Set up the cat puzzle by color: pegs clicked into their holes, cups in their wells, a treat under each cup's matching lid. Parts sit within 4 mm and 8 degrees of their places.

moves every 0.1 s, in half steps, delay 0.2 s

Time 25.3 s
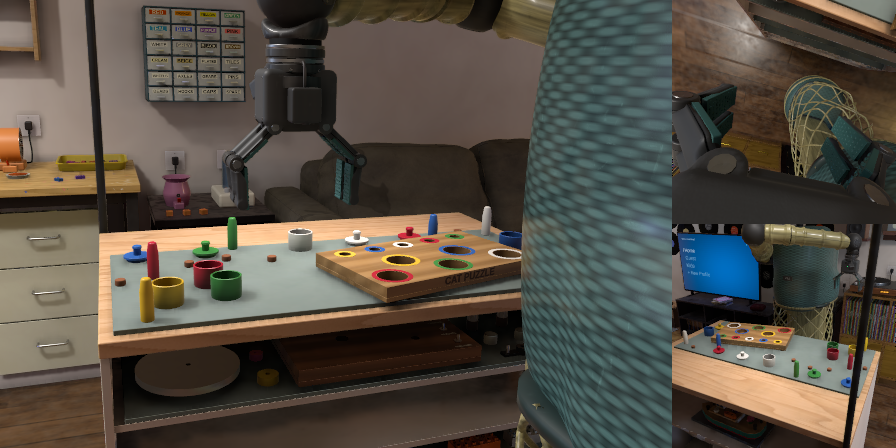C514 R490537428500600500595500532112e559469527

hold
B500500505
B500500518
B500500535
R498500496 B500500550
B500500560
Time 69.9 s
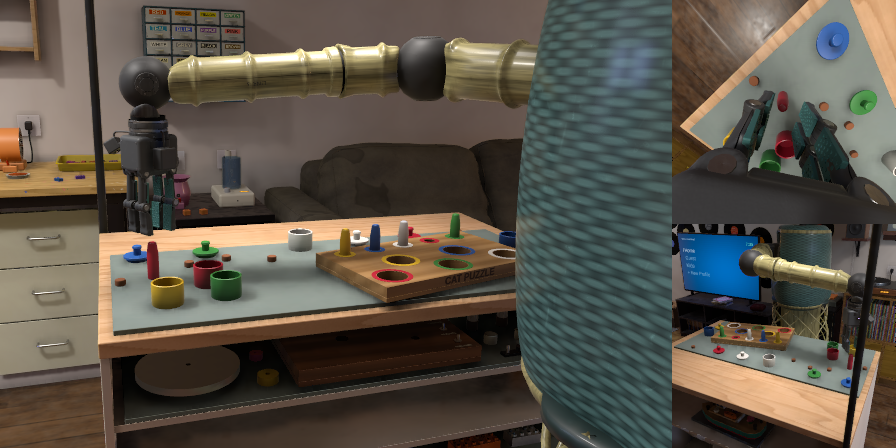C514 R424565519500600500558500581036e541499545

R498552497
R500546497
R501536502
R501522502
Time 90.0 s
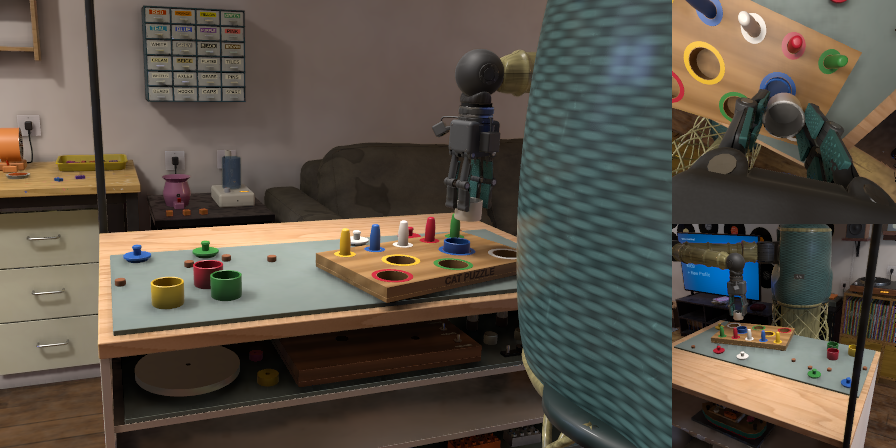C514 R568559548499600500581501559047e687496565

R541544488e541520474
R521534494e519520488
R506518498500502500500e508510494
hold
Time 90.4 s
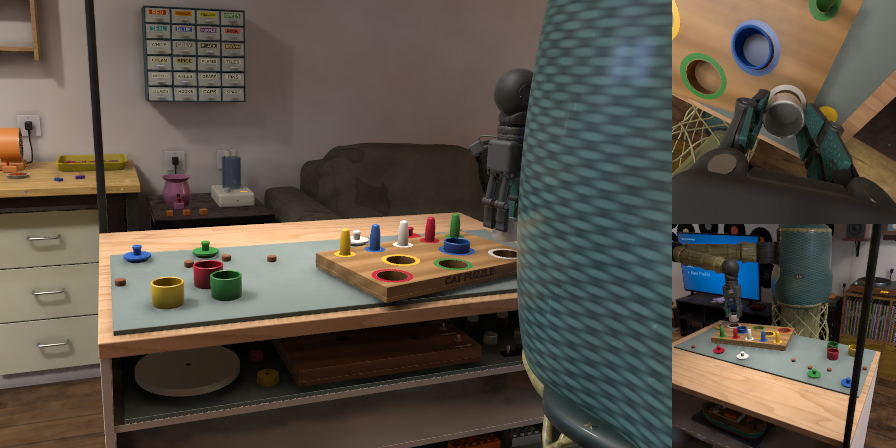C514 R583568544499600499582501558047e703500556

hold
hold
R500500500
R497500500
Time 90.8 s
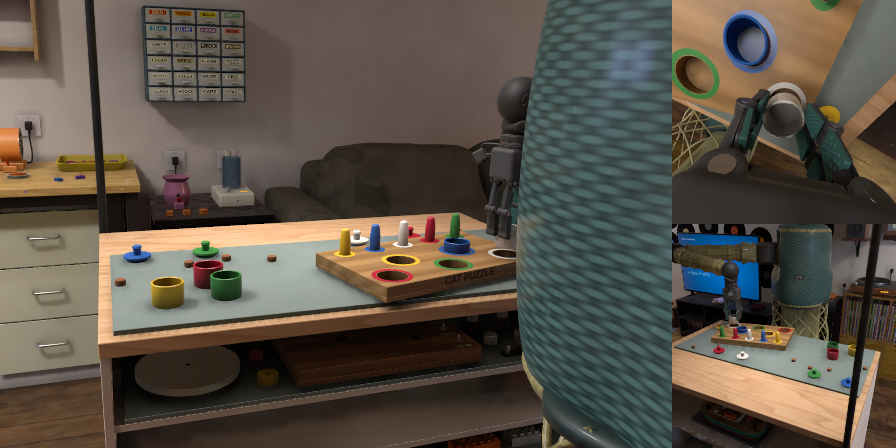C514 R584570544499600499582501557047e704501555

R497504500
R497514500
R500520500
R500518500
R500518500
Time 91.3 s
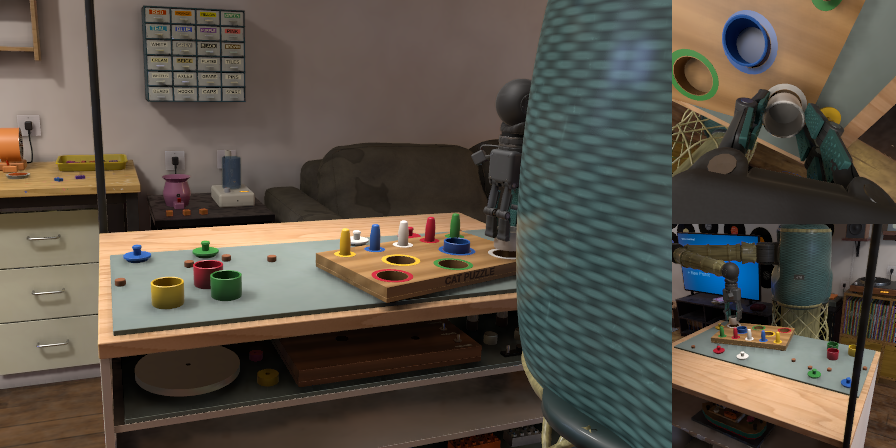C514 R584572544499600499582501557047e703502556

R499522498
R499522498
R502516499
R500510500
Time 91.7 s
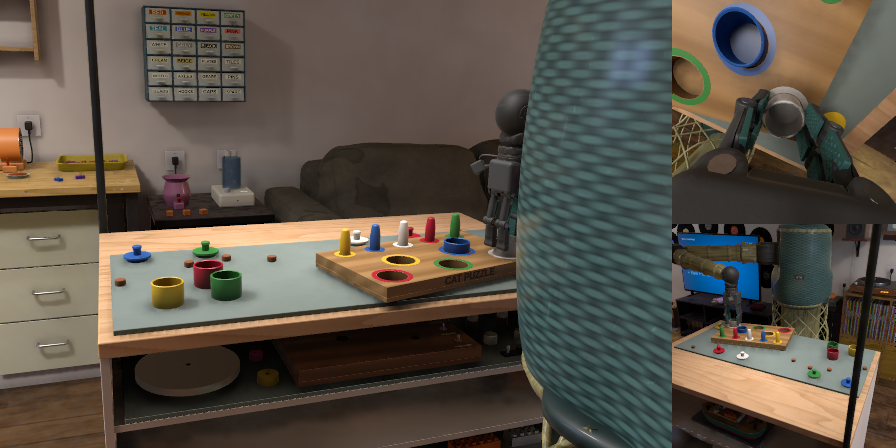C514 R584576544499600499582501557047e703503556

hold
hold
R499502498500500500519
hold
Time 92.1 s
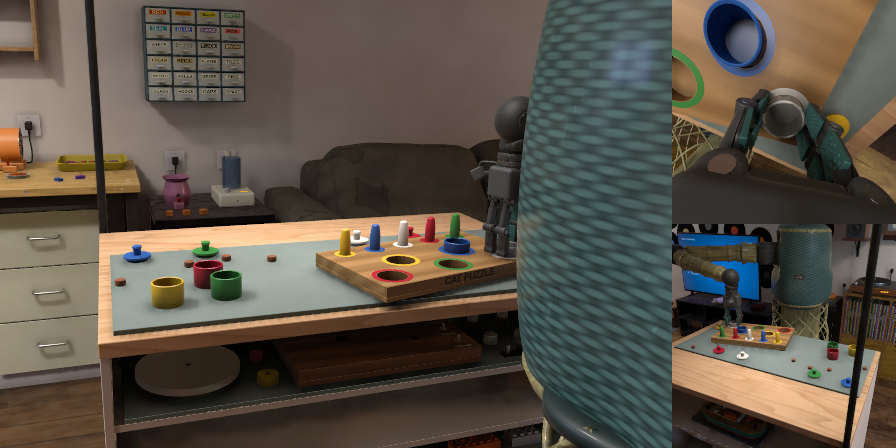C514 R584579544500600499582501557047e702503556

hold
hold
R500486500
R500462500
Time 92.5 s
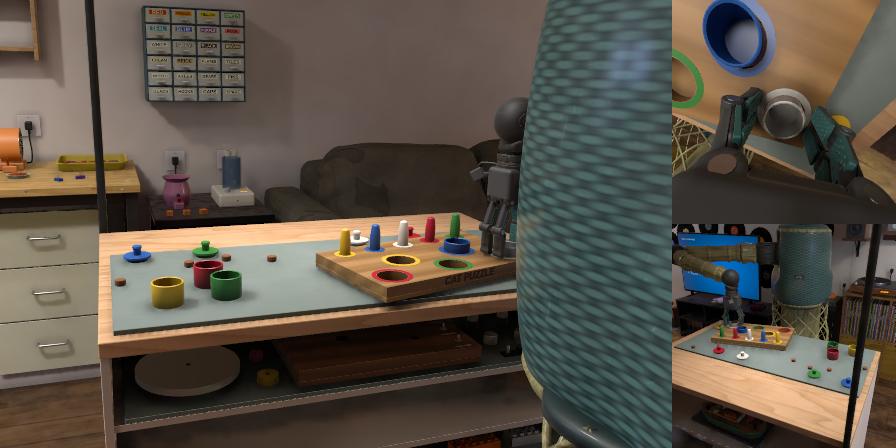C514 R584579544500600499582501557066e702503556

R478450491
R442456477
R411474470
R399490467e383496562
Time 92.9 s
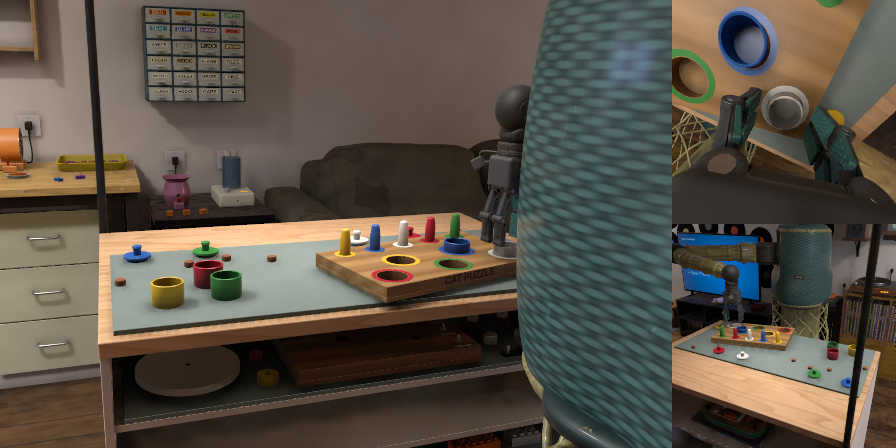C514 R582572543499600499582501557066e701501557

R398496462e374502556
R400498461e375498548
R397500461e375498541
R395502462e370502532
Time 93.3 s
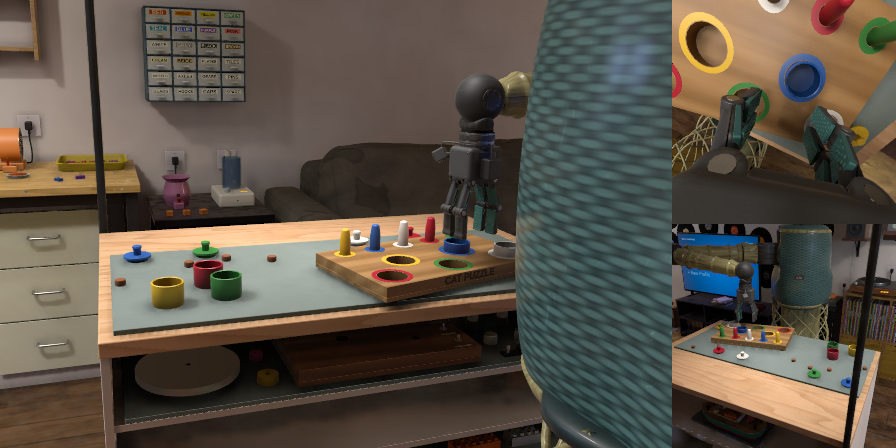C514 R562569536500600499582500557066e676500570

R395498462e371498526
R398498462e374500516
R398500462e379500510
R400504461e381504503
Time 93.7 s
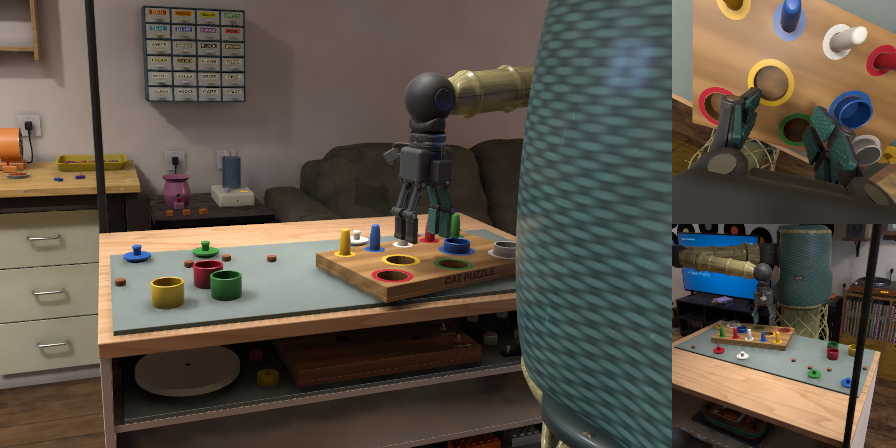C514 R539569528501600499582500557066e647499577

R398498462e382496497
R399498464e388498493
R396498464e389502487
R399504464e393506482
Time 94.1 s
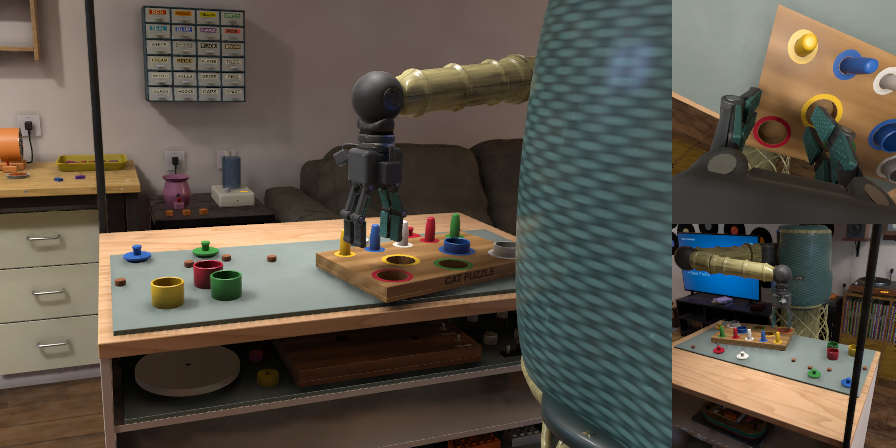C514 R516569519501600499582500557066e620499579

R398500465e393506476
R399500464e398506472
R398502462e399502467
R399504464e405506465
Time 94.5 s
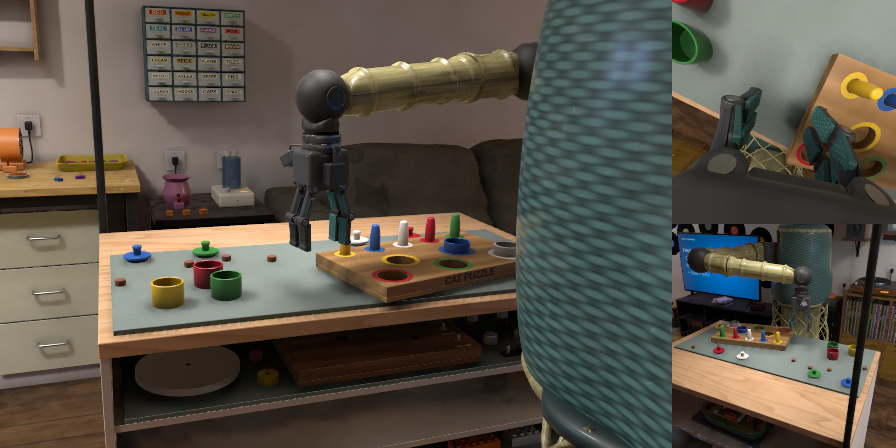C514 R493569511501600499582500557066e595499574

R402506464e407512461
R404508468e411508460
R424516473e433512466
R449518483e456510476
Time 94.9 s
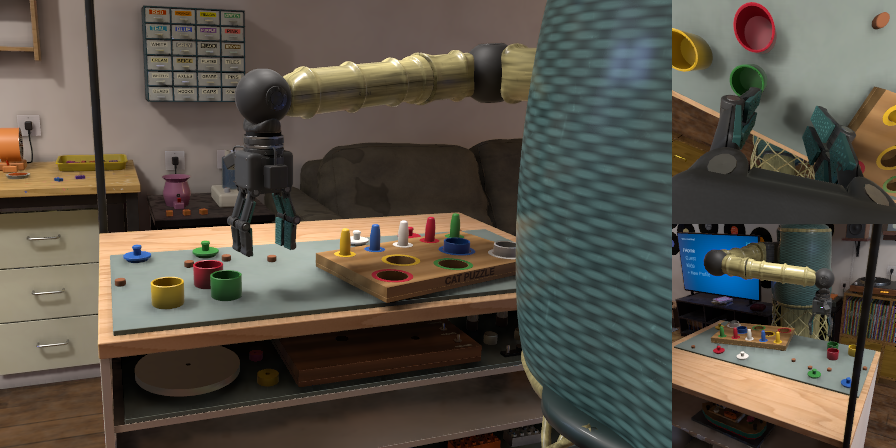C514 R471569503501600499582500557066e573500566

R475516494e477508487
R492508499e495506496
Re500502500
hold
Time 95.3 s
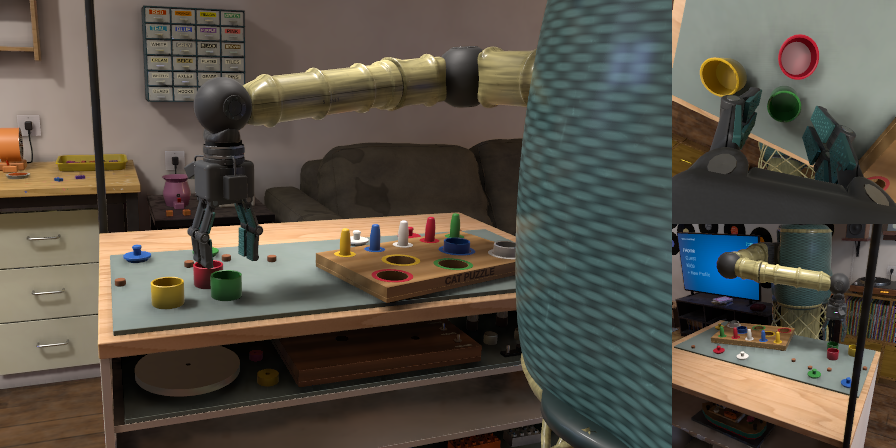C514 R458573498501600499582500557066e561502560

hold
hold
R501500502
R502500503
hold
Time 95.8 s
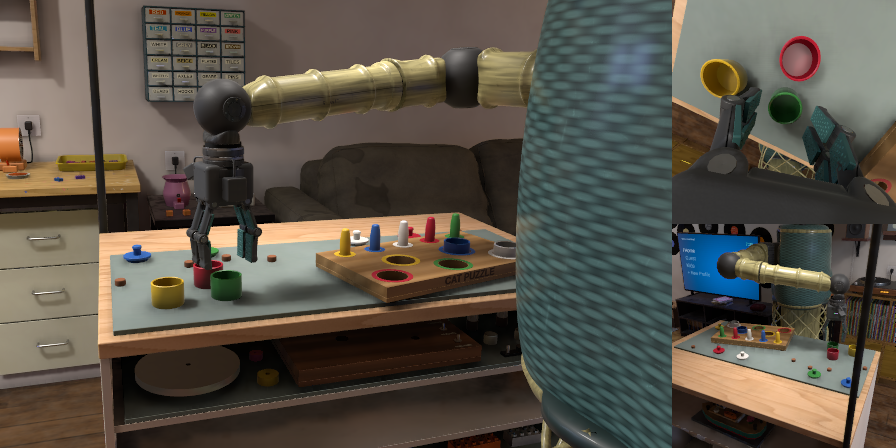C514 R458573498500600499582501557066e561503560

hold
hold
R500514500
R501528502
R500536500
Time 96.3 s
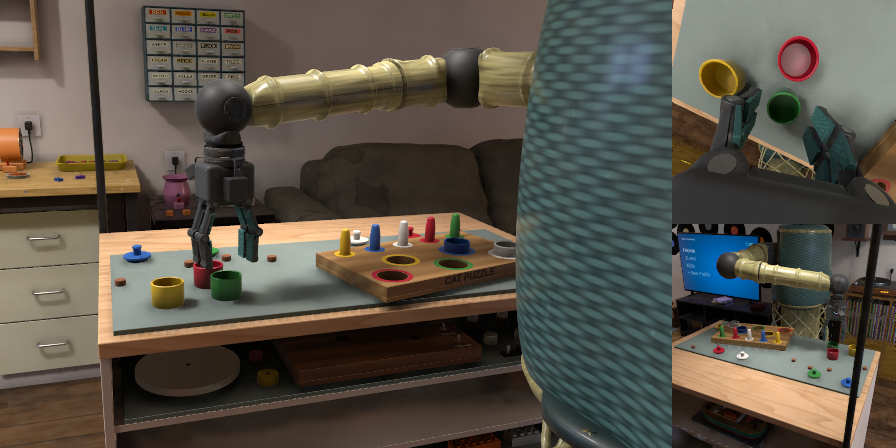C514 R458573499500600499582501557066e562503560

R499534498
R500524497
R500512500
R500504500
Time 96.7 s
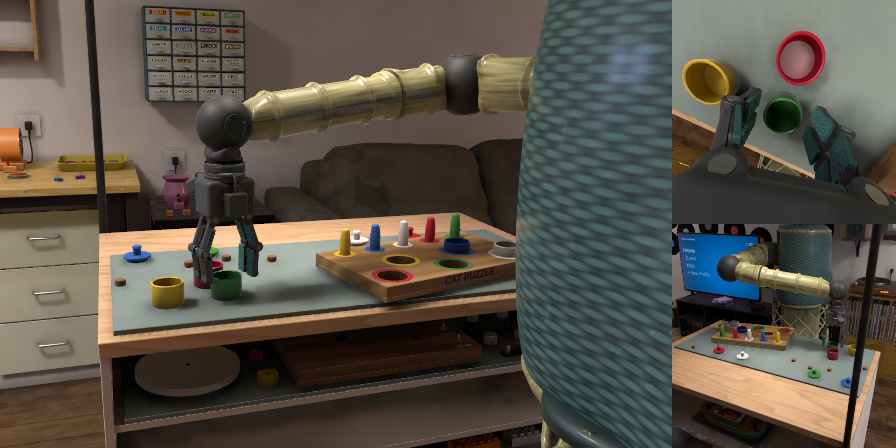C514 R458580499500600499582501557066e561506560

hold
R499500498500500500471
hold
hold
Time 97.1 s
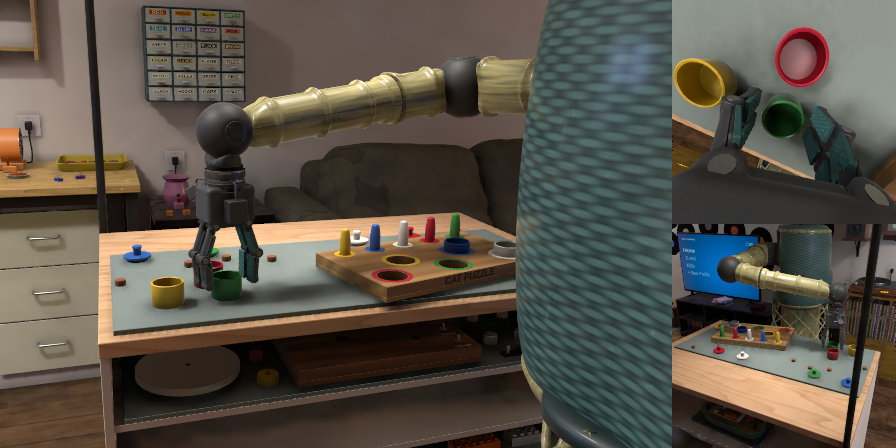C514 R459582499500600499582501557066e561507560

hold
hold
hold
R503478500e505492504
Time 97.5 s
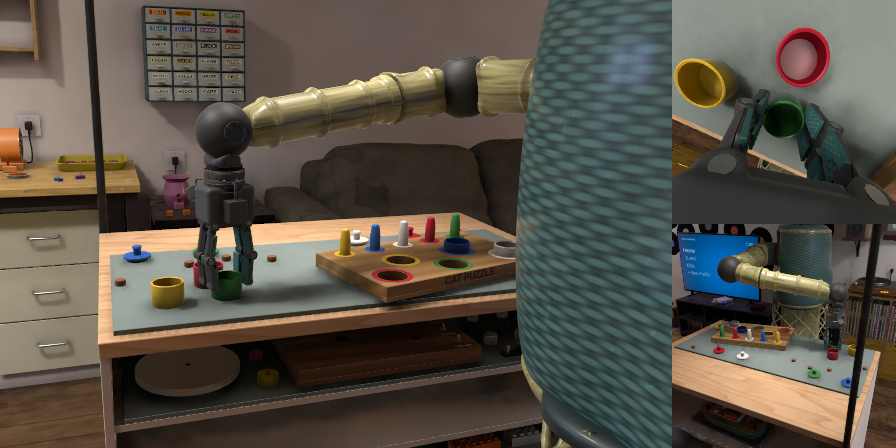C514 R458582499500600499582501557047e561507560

R512458503e515484509
R537444509
R563442517
R583456522
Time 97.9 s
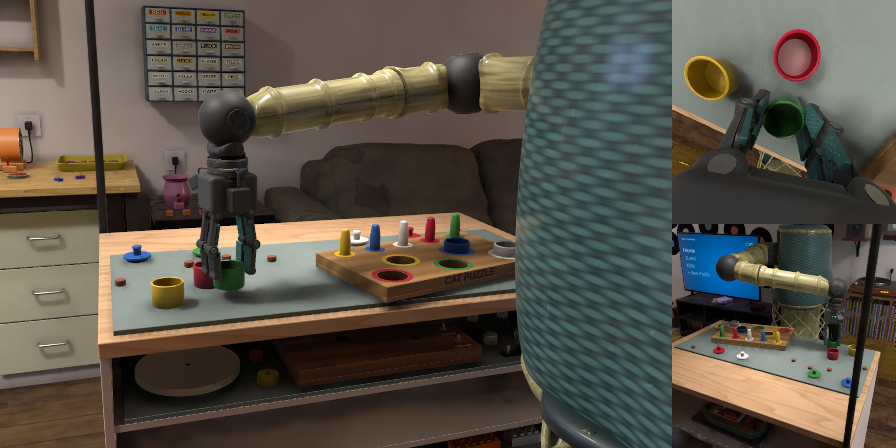C514 R461576499500600499582501557047e563505561

R594472526e582486538
R596486527e589492537
R596494527e587492531
R599498527e592496531
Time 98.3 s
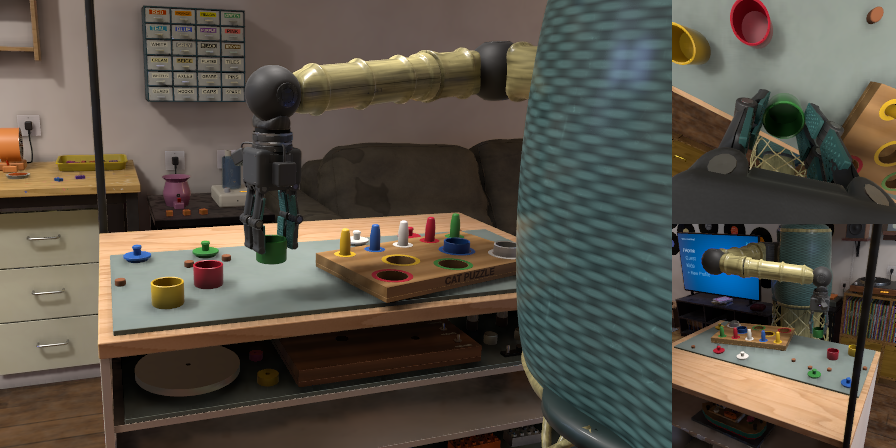C514 R479567504499600499582501557047e578499569

R599498527e596502527
R600500529
R601504526
R599500527
